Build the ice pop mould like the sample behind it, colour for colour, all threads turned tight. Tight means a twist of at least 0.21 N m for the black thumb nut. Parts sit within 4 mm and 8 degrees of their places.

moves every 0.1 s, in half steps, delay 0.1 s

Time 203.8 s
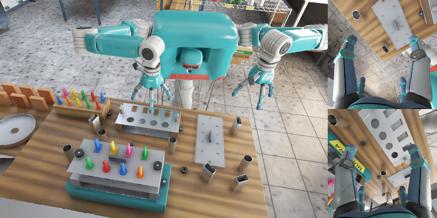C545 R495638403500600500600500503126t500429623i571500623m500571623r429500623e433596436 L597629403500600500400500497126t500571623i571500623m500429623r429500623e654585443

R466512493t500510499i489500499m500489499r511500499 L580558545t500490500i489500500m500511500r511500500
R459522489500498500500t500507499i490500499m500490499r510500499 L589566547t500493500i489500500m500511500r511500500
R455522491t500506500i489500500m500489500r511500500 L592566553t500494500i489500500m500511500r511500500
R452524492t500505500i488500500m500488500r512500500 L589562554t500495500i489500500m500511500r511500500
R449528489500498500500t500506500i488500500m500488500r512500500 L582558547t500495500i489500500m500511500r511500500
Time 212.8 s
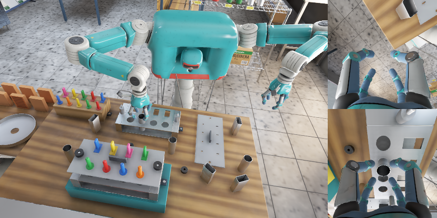C545 R483672414501600500580499560047t500470623i530500623m500530623r470500623e419613446 L634656424500600500400500497050t500532623i532500623m500469623r468500623e685595474

R413456443i501500500
R402460438
R399462435
R397464434
R397464434499500502500
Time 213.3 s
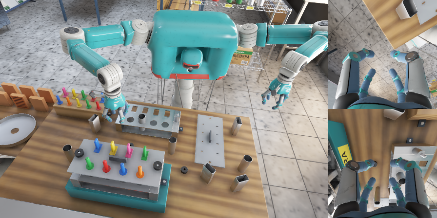C545 R458661398501600501580499559050t500468623i531500623m500531623r469500623e413607454 L634656424500600500400500497050t500532623i532500623m500469623r468500623e685595474

R399466435
R397472434e512492486
R397482434
R399498435
R405516440
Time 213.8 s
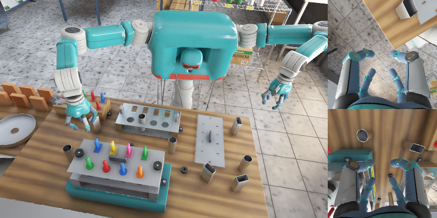C545 R429655380501600500580499559050t500468623i531500623m500531623r469500623e415606451 L634656424500600500400500497050t500532623i532500623m500469623r468500623e685595474

R425544454
R446566465
R468572480
R484562489499502502500
R493536495
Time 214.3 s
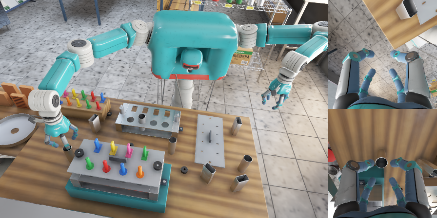C545 R414670370501600501580499559050t500468623i531500623m500531623r469500623e423614442 L634656424500600500400500497050t500532623i531500623m500469623r468500623e685595474

hold
hold
hold
R501506503
R501518503t500501500m500499500r501500500
